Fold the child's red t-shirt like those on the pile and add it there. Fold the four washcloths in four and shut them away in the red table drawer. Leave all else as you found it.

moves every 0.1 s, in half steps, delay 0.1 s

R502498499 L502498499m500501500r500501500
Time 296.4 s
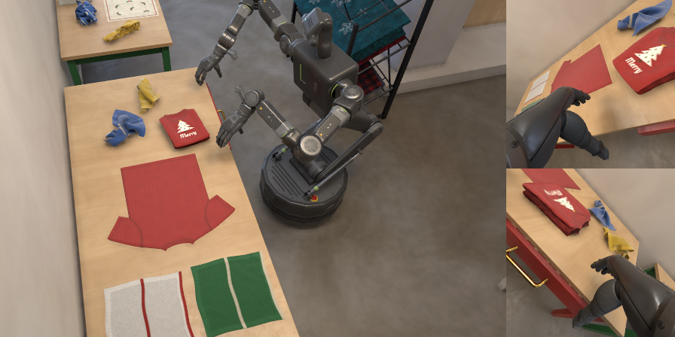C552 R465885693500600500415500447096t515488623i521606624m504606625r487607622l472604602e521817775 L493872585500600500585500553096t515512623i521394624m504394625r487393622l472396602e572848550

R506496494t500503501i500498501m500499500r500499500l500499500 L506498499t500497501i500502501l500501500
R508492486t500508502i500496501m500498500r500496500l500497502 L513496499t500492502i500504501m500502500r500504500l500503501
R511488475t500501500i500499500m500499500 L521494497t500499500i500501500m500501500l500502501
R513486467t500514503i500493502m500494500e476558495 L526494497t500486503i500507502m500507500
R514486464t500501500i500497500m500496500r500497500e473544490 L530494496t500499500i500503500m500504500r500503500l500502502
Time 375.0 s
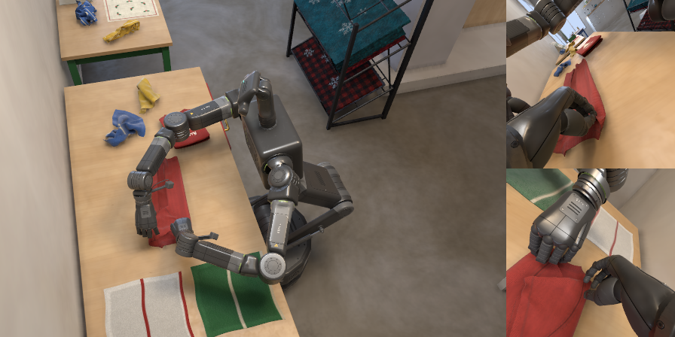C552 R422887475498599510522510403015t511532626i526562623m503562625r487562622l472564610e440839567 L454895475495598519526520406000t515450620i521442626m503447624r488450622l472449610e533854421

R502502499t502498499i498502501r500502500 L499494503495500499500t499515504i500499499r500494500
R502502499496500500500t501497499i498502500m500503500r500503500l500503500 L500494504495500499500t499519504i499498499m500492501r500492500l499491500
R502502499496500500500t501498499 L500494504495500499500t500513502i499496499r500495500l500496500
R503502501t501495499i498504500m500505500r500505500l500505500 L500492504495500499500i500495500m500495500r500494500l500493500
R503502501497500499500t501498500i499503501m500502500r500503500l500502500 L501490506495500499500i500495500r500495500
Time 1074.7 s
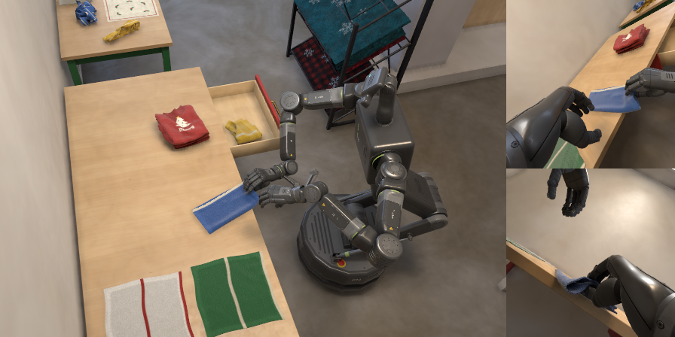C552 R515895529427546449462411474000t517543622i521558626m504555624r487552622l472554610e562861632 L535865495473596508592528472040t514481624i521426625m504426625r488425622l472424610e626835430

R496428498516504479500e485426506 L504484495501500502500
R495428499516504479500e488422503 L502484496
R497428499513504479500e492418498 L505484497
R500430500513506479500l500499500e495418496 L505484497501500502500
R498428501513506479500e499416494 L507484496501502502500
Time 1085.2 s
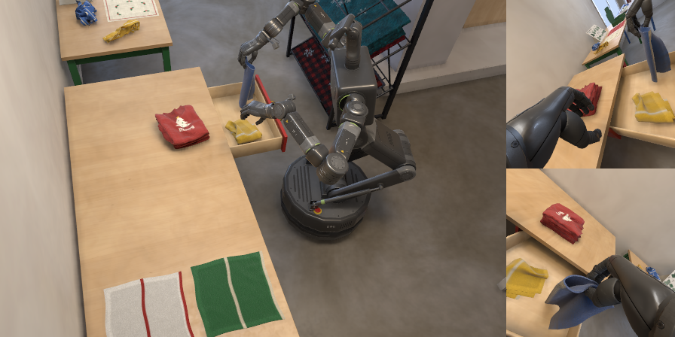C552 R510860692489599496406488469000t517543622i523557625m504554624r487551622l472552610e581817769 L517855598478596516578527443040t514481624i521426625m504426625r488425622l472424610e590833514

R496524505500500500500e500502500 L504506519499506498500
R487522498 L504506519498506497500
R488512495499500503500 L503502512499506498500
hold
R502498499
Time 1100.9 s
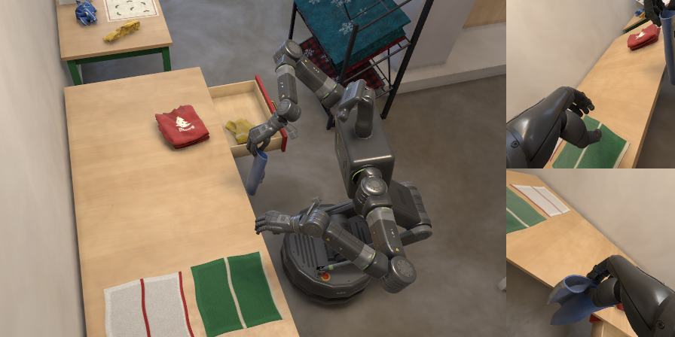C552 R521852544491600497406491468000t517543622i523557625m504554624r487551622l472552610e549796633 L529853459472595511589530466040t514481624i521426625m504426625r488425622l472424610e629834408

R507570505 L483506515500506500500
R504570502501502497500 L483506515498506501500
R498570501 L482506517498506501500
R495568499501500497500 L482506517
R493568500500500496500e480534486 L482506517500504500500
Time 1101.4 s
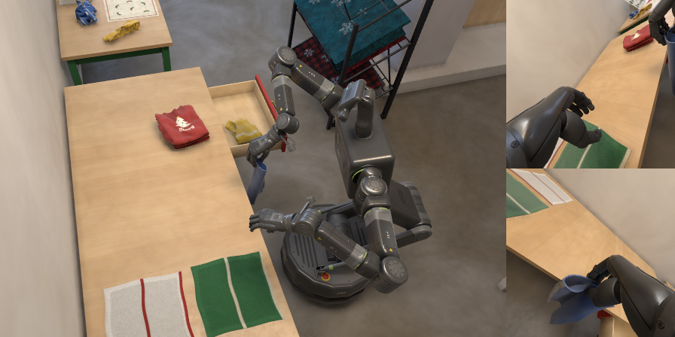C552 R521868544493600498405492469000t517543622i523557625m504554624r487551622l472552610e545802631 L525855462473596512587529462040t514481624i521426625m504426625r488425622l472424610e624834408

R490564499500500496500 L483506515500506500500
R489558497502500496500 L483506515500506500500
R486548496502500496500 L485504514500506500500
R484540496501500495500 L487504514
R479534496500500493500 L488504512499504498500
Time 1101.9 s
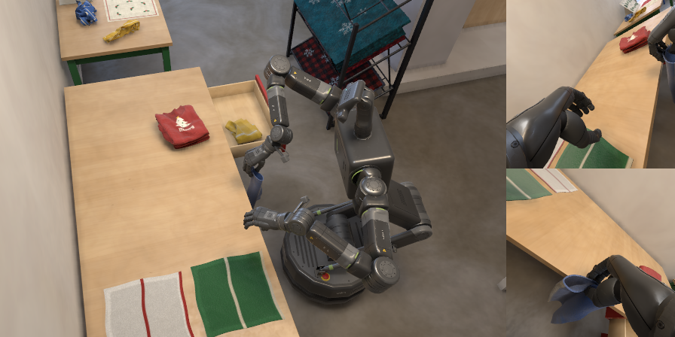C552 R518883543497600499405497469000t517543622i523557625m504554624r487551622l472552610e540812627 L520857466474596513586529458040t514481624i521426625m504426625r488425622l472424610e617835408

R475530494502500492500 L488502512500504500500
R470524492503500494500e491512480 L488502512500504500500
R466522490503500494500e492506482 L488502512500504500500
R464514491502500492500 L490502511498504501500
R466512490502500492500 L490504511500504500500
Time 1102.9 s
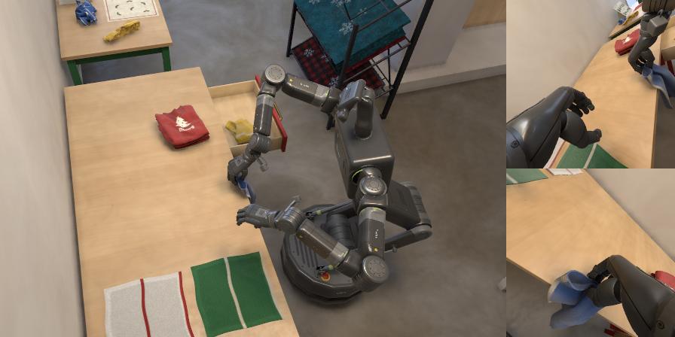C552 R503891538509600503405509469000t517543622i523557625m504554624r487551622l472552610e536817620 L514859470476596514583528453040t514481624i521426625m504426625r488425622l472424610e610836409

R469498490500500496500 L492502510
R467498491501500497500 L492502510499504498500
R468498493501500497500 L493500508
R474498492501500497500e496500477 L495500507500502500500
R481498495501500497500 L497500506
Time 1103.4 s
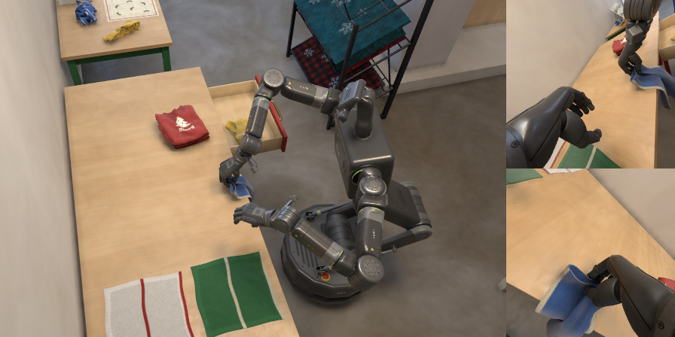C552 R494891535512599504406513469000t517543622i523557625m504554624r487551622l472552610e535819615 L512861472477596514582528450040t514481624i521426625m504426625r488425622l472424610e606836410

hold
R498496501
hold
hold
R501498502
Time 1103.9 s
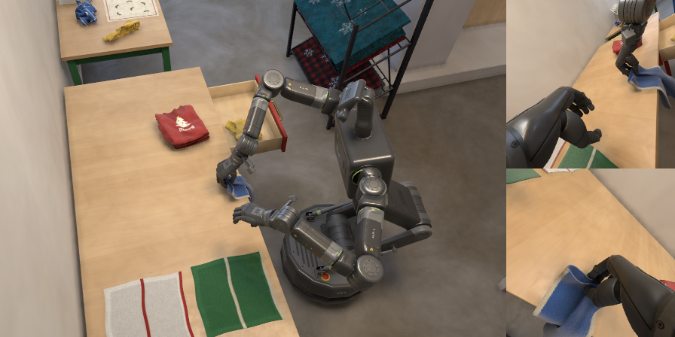C552 R493891535513599504406514469000t517543622i523557625m504554624r487551622l472552610e535819614 L511861472476596515582528450040t514481624i521426625m504426625r488425622l472424610e606836410

hold
L502496503
hold
hold
hold
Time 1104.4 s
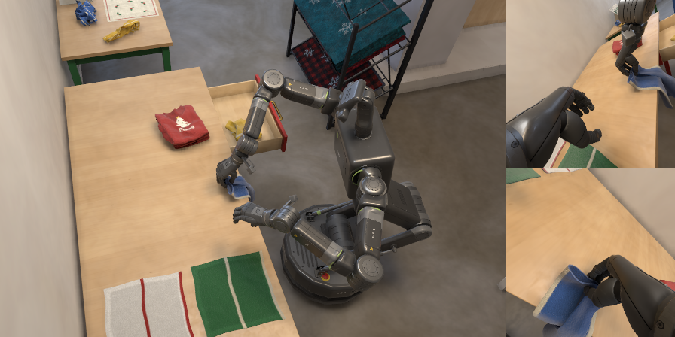C552 R493891535513599504406513469000t517543622i523557625m504554624r487551622l472552610e535819614 L511861472476596515582528450040t514481624i521426625m504426625r488425622l472424610e606836410

hold
hold
hold
hold
hold
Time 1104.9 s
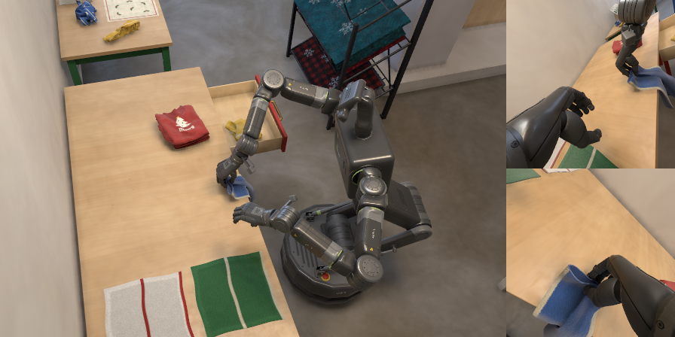C552 R493891535513599504406513469000t517543622i523557625m504554624r487551622l472552610e535819614 L511861472476596515582528450040t514481624i521426625m504426625r488425622l472424610e606836410

hold
R496498500
R490498499
R483498494500498500500
R478498494500496500500
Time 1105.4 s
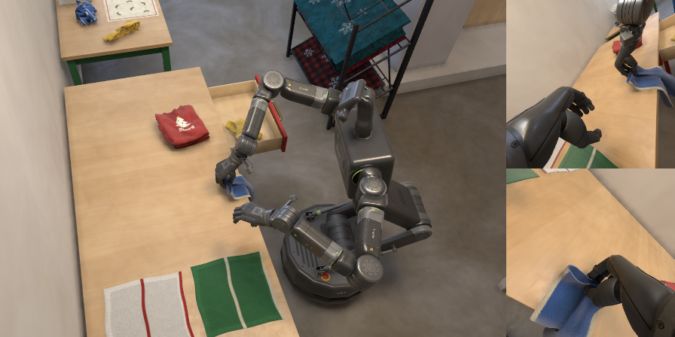C552 R492891534513599504406513469000t517543622i523557625m504554624r487551622l472552610e535819613 L511861472476596515582528450040t514481624i521426625m504426625r488425622l472424610e606836410

R475498494500496500500
R475496494500496500500
R474496492500496500500
R474498492500496500500 L503496501
R474498492
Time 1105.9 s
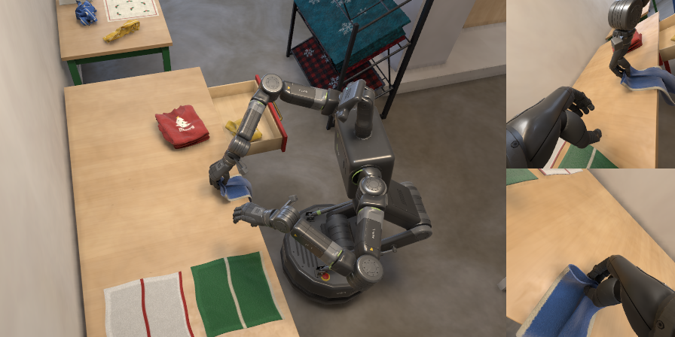C552 R485891532513599505407514465000t517543622i523557625m504554624r487551622l472552610e534821610 L511861472476596515582528450040t514481624i521426625m504426625r488425622l472424610e606836410

R474498492498496501500
R473496493498496501500
R474498495
R475498494500496500500
R477498493
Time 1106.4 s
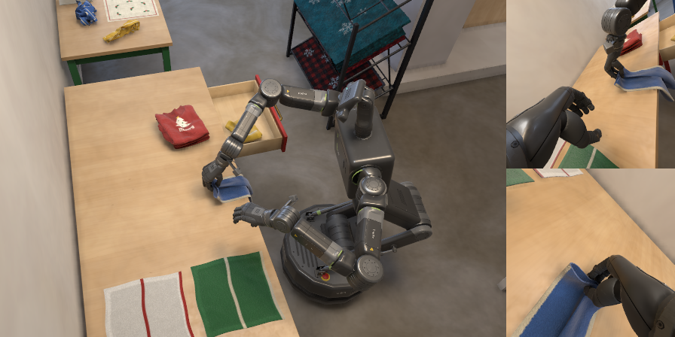C552 R478891530513599505408514463000t517543622i523557625m504554624r487551622l472552610e533824606 L511861472476596515582528450040t514481624i521426625m504426625r488425622l472424610e606836410

R474496492501496502500
R474498492499496503500
R473498493498496501500e498508473
R475498494500496500500
R473496493r500499500
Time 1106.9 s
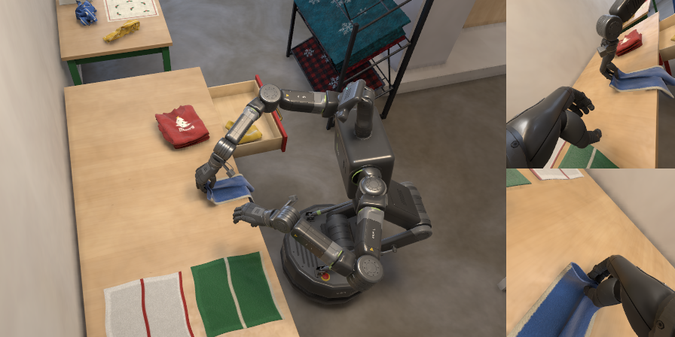C552 R472891528513599505410514460000t517543622i523557625m504554624r487551622l472552610e532827600 L511861472476596514582528450040t514481624i521426625m504426625r488425622l472424610e606836410

R474496492500496500500
R474496492498496501500
R475498494498496501500
R482498497
R487498498500498500500
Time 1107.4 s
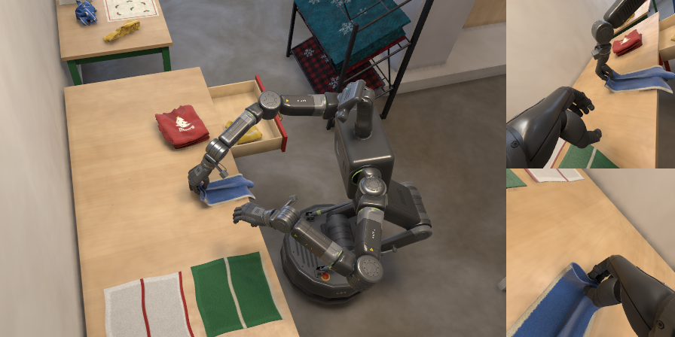C552 R464891525513599506411514457000t517543622i523557625m504554624r487550622l472552610e532830592 L511861472476596515582528450040t514481624i521426625m504426625r488425622l472424610e606836410

R495498499
R498498501
hold
hold
hold
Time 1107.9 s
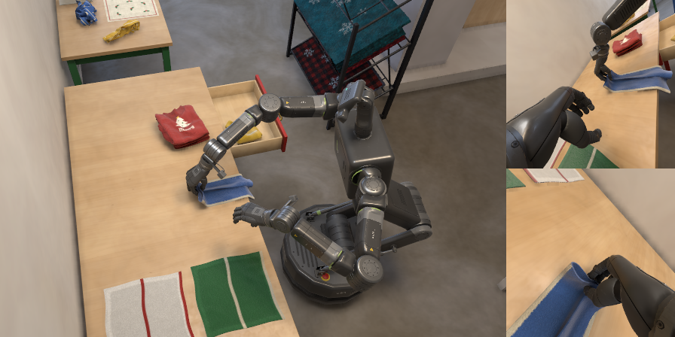C552 R463891525513599506411514456000t517543622i523557625m504554624r487550622l472552610e533831591 L511861472476596515582528450040t514481624i521426625m504426625r488425622l472424610e606836410

hold
R502496503
hold
hold
hold
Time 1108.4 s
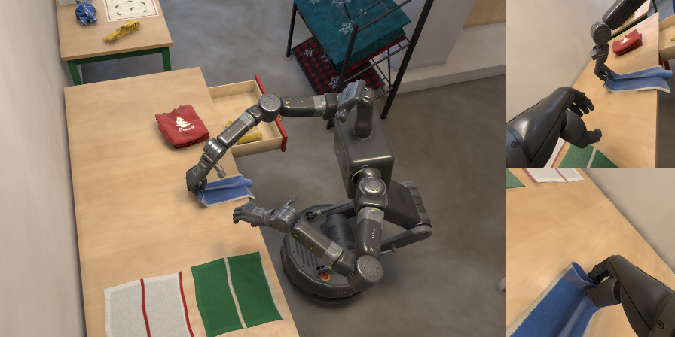C552 R463891525512599506411514456000t517543622i523557625m504554624r487550622l472552610e533831591 L511861472476596515582528450040t514481624i521426625m504426625r488425622l472424610e606836410

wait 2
R499498503 L501504518499504498500t501499500r500501500
R497498502 L500512535499508498500t501497500i500503500m500503500r500503500l500501500
R493498500499500503500 L497522558496512498500t501496500i500502500m500501500l500502500
R492498498499502503500 L496528572496516498500t501490498i500505499m500502499r500504500l500504500e451502515
R490496499499502503500 L497532578496518498500t500497500i500503500m500504500
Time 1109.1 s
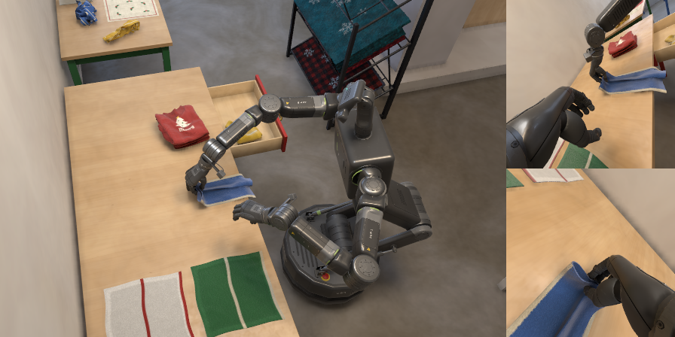C552 R462891525512599506411513456000t517543622i523557625m504554624r487550622l472552610e533832589 L511864480478597514579526445035t515477624i521428625m504427625r488428622l472425610e599837412

R490496499499502503500 L498530575496516498500t500496499i500503500m500502500r500504500l500505500
R492498498498502504500 L498532573497516495500t499502501i500500501l500501500
R494498497 L497532571497518495500t499498500i500504500m500504500r500504500l500504500
R493496500499502503500 L497532567498518497500i500504500
R495496499499502503500 L498530564496516498500t500497500i500506500m500504500r500504500l500505500
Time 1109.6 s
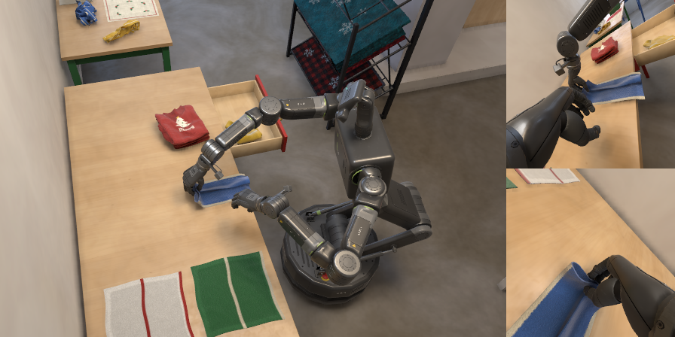C552 R459891524510599505410511458000t517543622i523557625m504554624r487550622l472552610e533832587 L510872497484598515571522433026t515473624i521432625m504432625r488434622l472430610e586839417

L498530559496516498500t500497500m500504500
R500498500499502503500 L498530557496516498500i500504500m500504500r500503500l500504500
L496532553495516496500t500497500m500504500r500502500e458508527
R501498502498500501500 L497532550495514496500t500498500i500503499m499500500r500503500l500503500e459506529
R502498503498500501500 L498532548495512496500t501491498i500506498m500501499
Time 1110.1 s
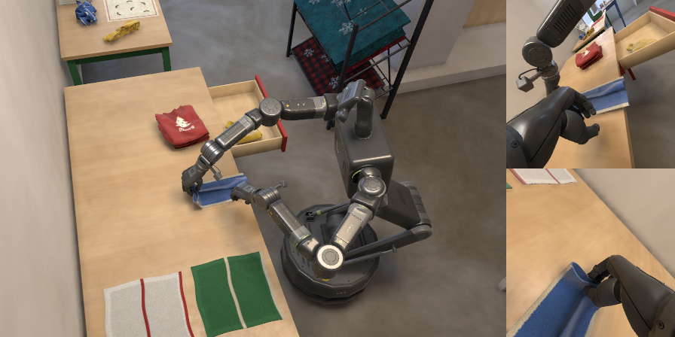C552 R458891523508600504409509459000t517543622i523557625m504554624r487550622l472552610e533833586 L509880510488598514563518424017t515470624i521438626m504437625r488438622l472436610e577842423

R502496503 L498534545496510498500t500497500i500503500m500504500r500503500l501502500
L499536542496510498500t500498501
L500536539496510498500t500499500i500499500m500500501r500502500l500503500
L499532538495510499500t500501500i500501500m500501500
L498528536494510497500t500499500r500502500
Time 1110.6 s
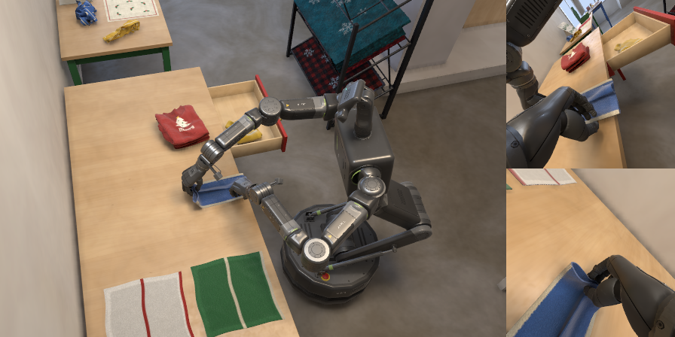C552 R458891523508600504409509459000t517543622i523557625m504554624r487550622l472552610e533832587 L509889520493599511556513418009t515465624i521442625m504441625r488441622l473439610e569845430

L495520535495508496500t500493498i500504499m500503499
L494512534496506498500t500498500i500502500m500503500
L493508532t500495498i500503499
L492504530t500503502i500499501
L494502529t500499500i500501500
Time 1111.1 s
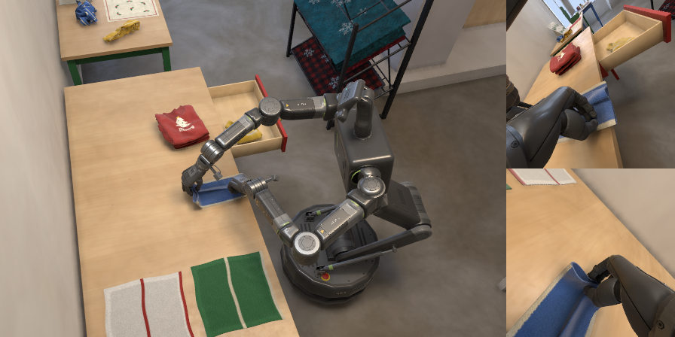C552 R458891523508600504409509459000t517543622i523557625m504554624r487550622l472552610e533832587 L507894528496600507551509414002t515461623i521445625m504443625r488443622l472441610e562847437

L494500529t501491497i500504498m500502498
L494500529t500501500i500499500m500500501e482496524
L491498528i500498501m500500501
L492496530t499505502m500499501
L492498530
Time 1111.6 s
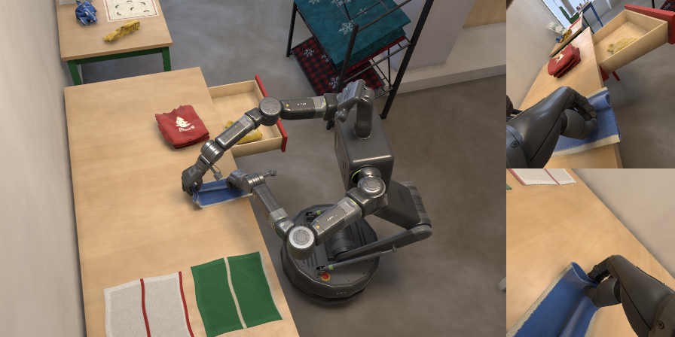C552 R458890523508600504409509459000t517543622i523557625m504554624r487550622l472552610e533832587 L505895536495600508551509414002t515461623i521444625m504444626r488443622l472441610e557847444

L493498532
L490498531
L492498530
L494498529
L497498518
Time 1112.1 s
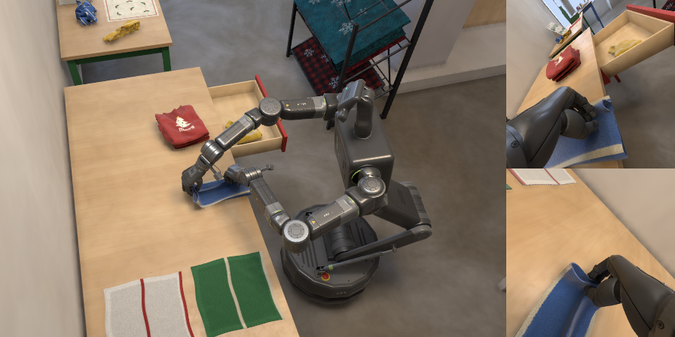C552 R458891523508600504409509459000t517543622i523557625m504554624r487550622l472552610e533832587 L502895543495600508551509414004t515463624i521444625m504444625r488443622l472441610e553848450

hold
hold
hold
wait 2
L500498512
L496498521
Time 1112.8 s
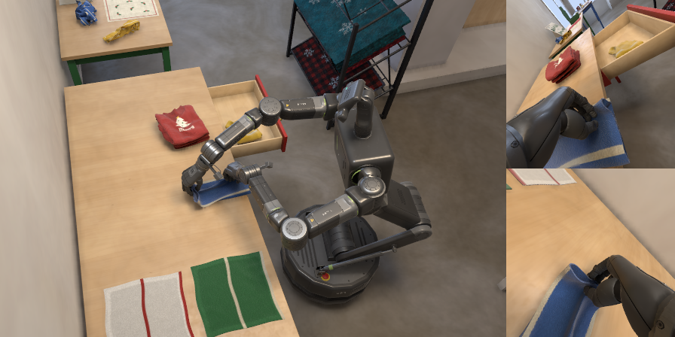C552 R458891523508600504409509459000t517543622i523557625m504554624r487550622l472552610e533832587 L502895544495600508551509414004t515463624i521444625m504444625r488443622l472441610e553848451

L494498525
L494498522
L497496515
L498496513
L499492510
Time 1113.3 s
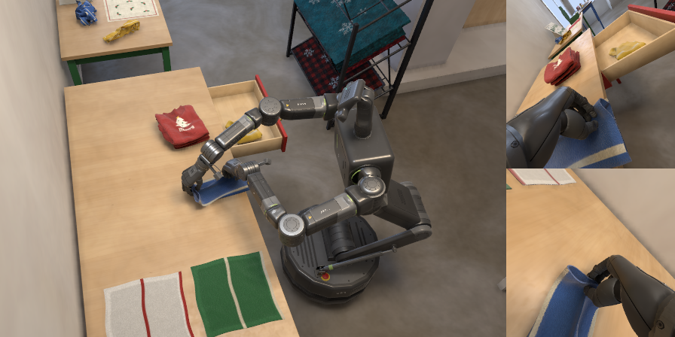C552 R458891524508600504409509459000t517543622i523557625m504554624r487550622l472552610e533832587 L500895549495600507551509414004t515463624i521444625m504444625r488443622l472441610e551848456

L500486507
L500470504
L502458503i500499500e495476503
L504452502e496472500
L503454498501498502500t500501500i500499500m500499500r500499500l500499500e500476496
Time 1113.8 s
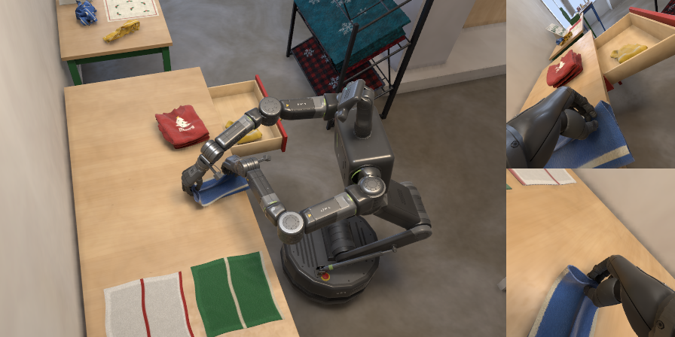C552 R458891523508600504409509459000t517543622i523557625m504554624r487550622l472552610e533832587 L500890550495600508551509414004t515463624i521444625m504444625r488443622l472441610e550845456

L506460487504496502500i500499500e506484483
L510464473504492502500t500502500i500498500m500498500r500498500l500498500
L516468456504490502500
L520466442505490504500t500502500i500498500m500498500r500498500
L524468430506492503500
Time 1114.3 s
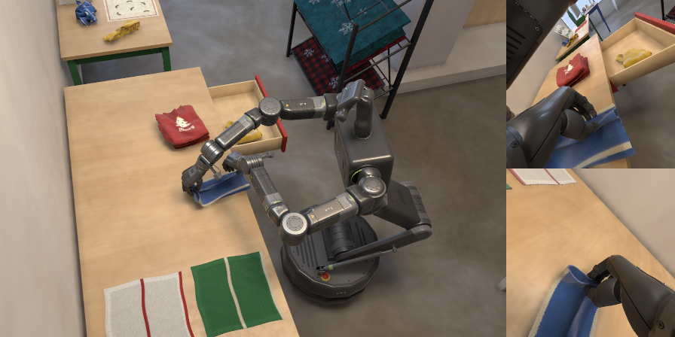C552 R458891524508600504409509459000t517543622i523557625m504554624r487550622l472552610e533832587 L502880544493599510555512417008t515465624i521441625m504442625r488441622l472439610e554840448

L526470422506492503500t500502500i500498500m500498500r500498500l501498500
L528472417505492504500
L529474416505490504500t501502500i500498500m500498500r500498500l500498500e563492429
L529474418504490502500e564490435
L525476420504490502500t500503500i500498500m500497500r500497500l500498500e565492441
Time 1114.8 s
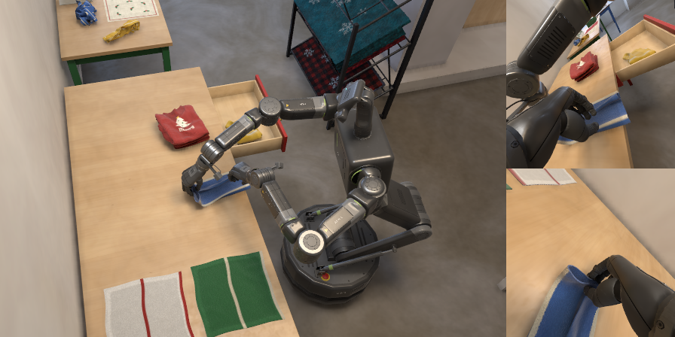C552 R458891523508600504409509459000t517543622i523557625m504554624r487550622l472552610e533832587 L508873524488598514561519423013t515467624i521439625m504439625r488439622l473437610e569839430

L524476426504490502500i500498500r500498500e563496449
L521476430504490502500t500503500i500498500m500497500r500498500l500497500e562496455
L521478432504490502500i500498500m500498500r500498500e562494459
L521478432504490502500t500503500i500497500m500498500r500497500l500497500
L519478433502488503500i500497500m500497500r500497500l500497500
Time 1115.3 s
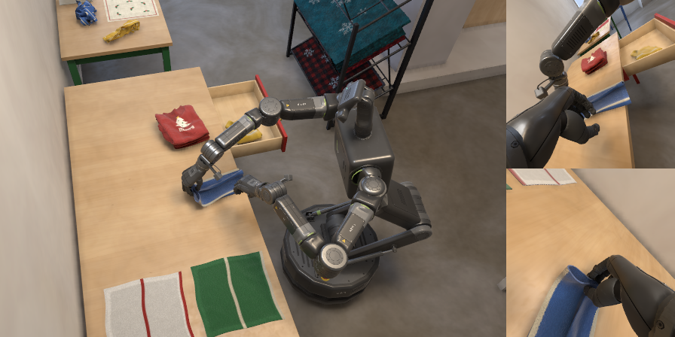C552 R458891523508600504409509459000t517543622i523557625m504554624r487550622l472552610e533833587 L512869508485597516566522428019t515470624i521436625m504436625r488436622l472434610e581838420

L519480433502488503500t500503500i500497500
L518482432502488503500t500503500i500497500m500497500r500497500l500497500
L519482433504488502500
L516486444504490502500t500502500i500498500m500498500r500498500l500498500
L512490461501492502500
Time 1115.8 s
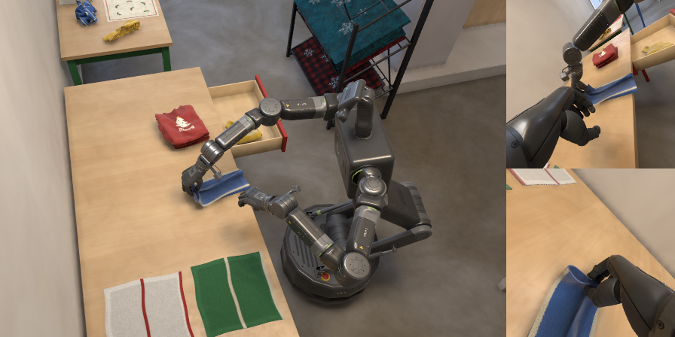C552 R458891523508600504409509459000t517543622i523557625m504554624r487550622l472552610e533832587 L516864491480596517572527436027t515474624i521432625m504432625r488431622l472429610e598837412

L507492480
hold
L501498502500500500500
L501498502
hold
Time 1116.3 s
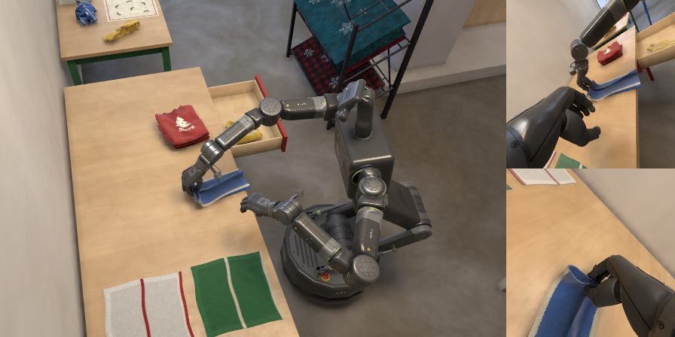C552 R458891523508600504409509459000t517543622i523557625m504554624r487550622l472552610e533833587 L518863485479596517574528439029t515475624i521431625m504431625r488431622l472429610e603837411

hold
L497500518499502498500r500499500
L491504536499506498500t500501500i500499500m500499500l500499500
L484510556496510498500
L480514569494512497500t500502500i500499500m500499500r500499500l500498500e431500524
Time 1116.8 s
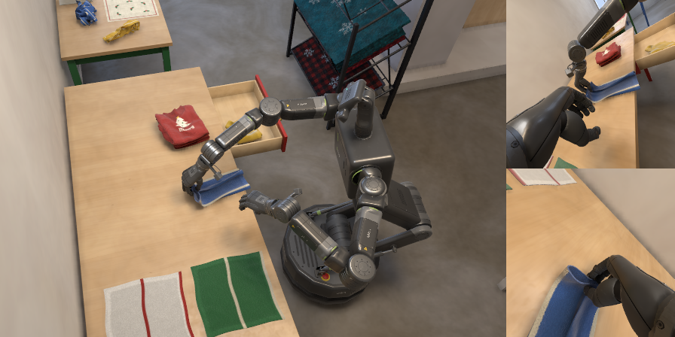C552 R458891523508600504409509459000t517543622i523557625m504554624r487550622l472552610e533833587 L516864490480596517572526436031t515476624i521430625m504430625r487430622l472428610e597837412

L480516577493514495500i500499500m500499500
L480516577494514494500i500499500m500499500r500499500
L481516574494514494500
L481518571494514494500t501501500i500499500m500499500r500499500l500499500
L480516569495514496500
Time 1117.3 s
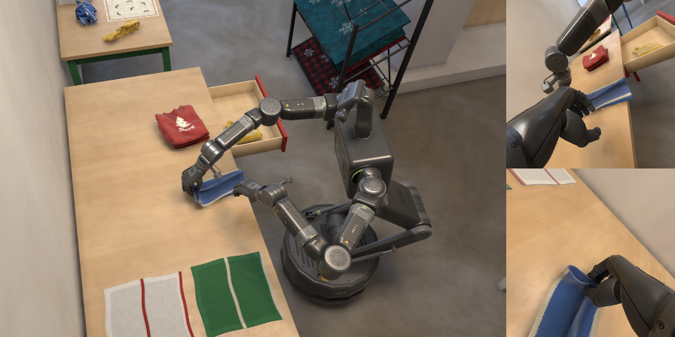C552 R458891523508600504409509459000t517543622i523557625m504554624r487550622l472552610e533833587 L511868506487598514566520427033t514477624i521429625m504429625r487429622l472427610e582837419

L482518568495512496500t500501500i500499500m500499500r500499500l500499500
L481518567494512497500t500501500m500499500e442498548
L484518565494512497500
L483518563494512497500
L485520562495512496500t500501500i500499500r500499500l500499500
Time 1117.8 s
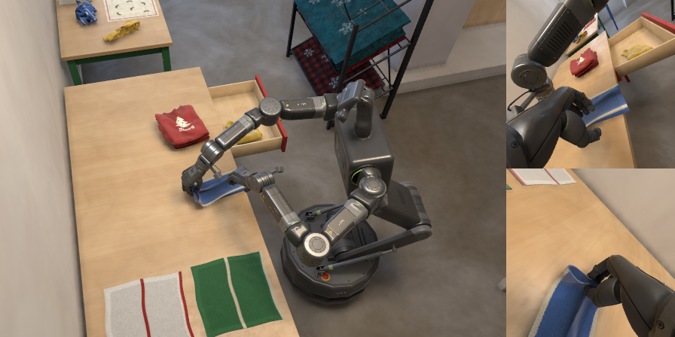C552 R458891523508600504409509459000t517543622i523557625m504554624r487550622l472552610e533832587 L506874524492599510557513419036t515478624i521428625m504428625r487428622l472426610e565838434

L486520559494510497500
L485520557494510497500
L485520557494510497500
L486522555494510497500m500499500
L487522554494510497500
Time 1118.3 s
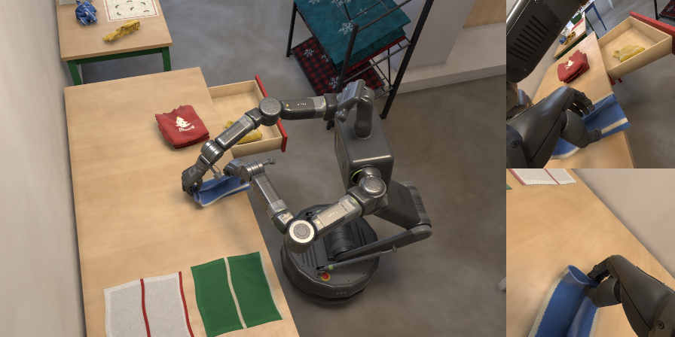C552 R458891523508600504409509459000t517543622i523557625m504554624r487550622l472552610e533832587 L502880537497600505550506414037t515479624i521427625m504427625r487427622l472425610e555840447

L490522550495510499500e470502552
L492518542496510498500
L494512529497508499500
L497504515
hold
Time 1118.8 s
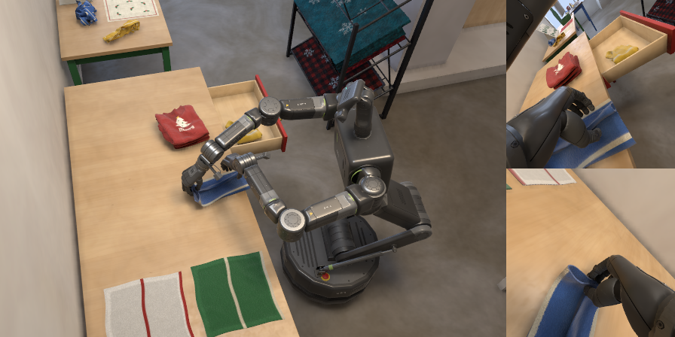C552 R458891524508600504409509459000t517543622i523557625m504554624r487550622l472552610e533832587 L500884546499600502544502410037t515479624i521427625m504427625r487427622l472425610e550841456

hold
L503498501
hold
L498504501i500501500m500501500
L492512502500502500500
L489518504500504500500t500498500r500501500l500501500
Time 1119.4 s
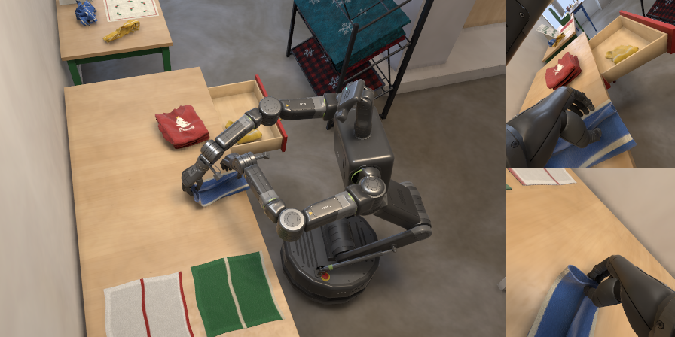C552 R458891524508600504409509459000t517543622i523557625m504554624r487550622l472552610e533832587 L499885546499600502544503410037t515479624i521428625m504427625r487427622l472425610e549841456

L489520504500506500500t501492499i500503500m500502500
L490520503500506500500t500499500i500501500m500501500r500502500l500502500
L492518502500506500500t500493499i500504499m500503499
L496518500t499502501i500499500m500501500r500502500
L498516501t500497500i500502500m500501500
